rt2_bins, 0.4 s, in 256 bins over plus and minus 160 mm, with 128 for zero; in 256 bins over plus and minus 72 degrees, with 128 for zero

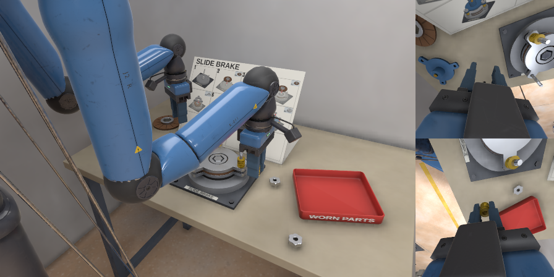R 387 -272 128, 0 1 -100, 99 13 0, 21. L 469 67 143, 0 1 -100, -38 -92 0, 38. Base. Camera -140 -574 586, 65 56 -52, 63 -77 -4

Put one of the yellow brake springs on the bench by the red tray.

0 138 40 101 128 128 128 255 144 54 132 128 128 128 152 128 128 128
